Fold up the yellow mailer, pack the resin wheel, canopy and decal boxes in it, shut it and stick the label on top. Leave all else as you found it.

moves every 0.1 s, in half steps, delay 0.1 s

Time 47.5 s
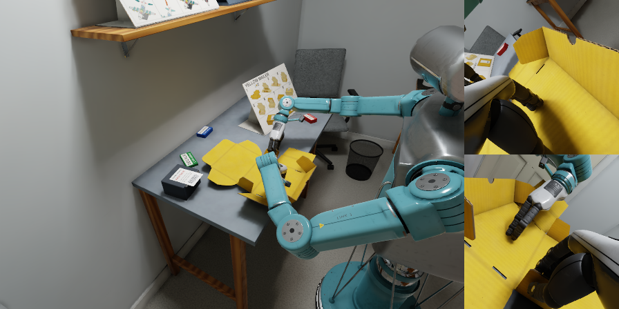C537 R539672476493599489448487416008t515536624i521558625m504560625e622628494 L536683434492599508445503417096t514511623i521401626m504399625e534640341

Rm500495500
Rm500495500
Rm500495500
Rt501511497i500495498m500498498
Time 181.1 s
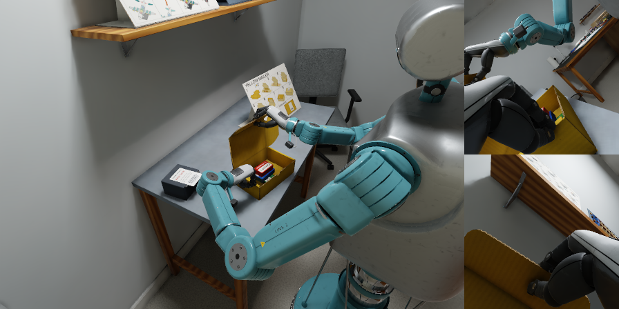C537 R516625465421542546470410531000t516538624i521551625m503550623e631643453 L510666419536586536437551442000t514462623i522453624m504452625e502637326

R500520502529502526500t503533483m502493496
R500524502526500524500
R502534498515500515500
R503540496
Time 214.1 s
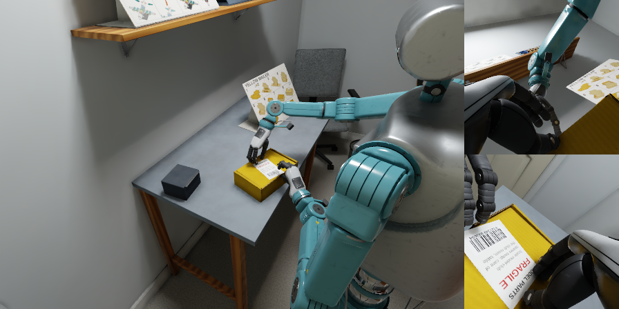C537 R519665454499600500427499432026t515526625i521567626m504567626e605617464 L541664431469545584516589458022t515472625i521435626m504434625e537655312

L493498505
L493498505
L493500505
hold
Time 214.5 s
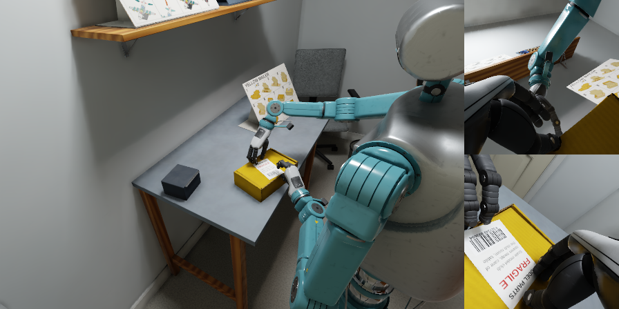C537 R519665454499600500427499432026t515526625i521567626m504567626e605617464 L540663432469545584516589458022t515472625i521435626m504434625e537655312

hold
Ri501507501
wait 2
Rt501496500i500506500 L497502504
hold
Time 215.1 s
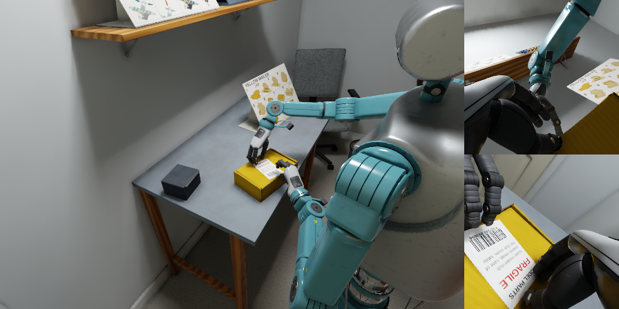C537 R519665454499600500427499432026t515526625i521568625m504567625e605617464 L539664432469545584516589458022t515472625i521435626m504434625e537655312

L497502504
hold
Ri500503501m500501500
Ri500502501
Lt499501500
Rt501497501i500501501
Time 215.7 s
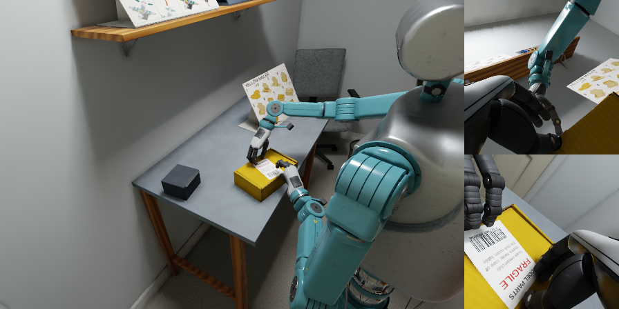C537 R519665454499600500427499432029t515525624i521569625m504568625e605617464 L539664432469545584516589458022t515472625i521435626m504434625e537655312

hold
Ri500501501 L497498504
Rt501498501i500501501 L497494504
Ri500500501 L495492503
L495492503t499499499
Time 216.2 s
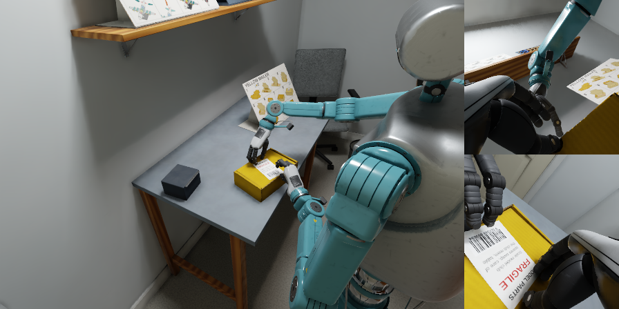C537 R519665454499600500427499432028t515525625i521569626m504568625e605617464 L539663432469545584516589458025t515474625i521435626m504434625e537655312

Rt501499501 L495492503
L497494504t500498499
hold
Rt501499500i500500499 Lt500498500
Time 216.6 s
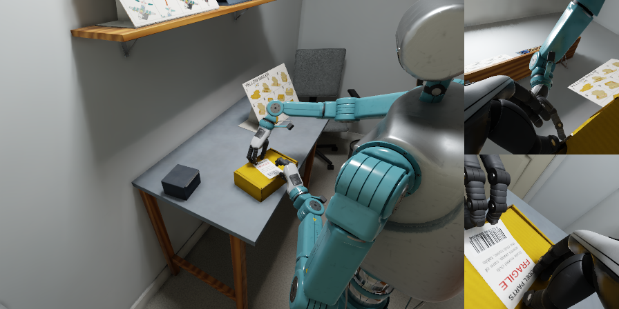C537 R519665454499600500427499432028t515525625i521569626m504568625e605617464 L538661433469545584516589458024t515473624i521435626m504434625e537655312

Ri500499499 L499500504
hold
Rt501499500 Lt500498500
Ri500498500
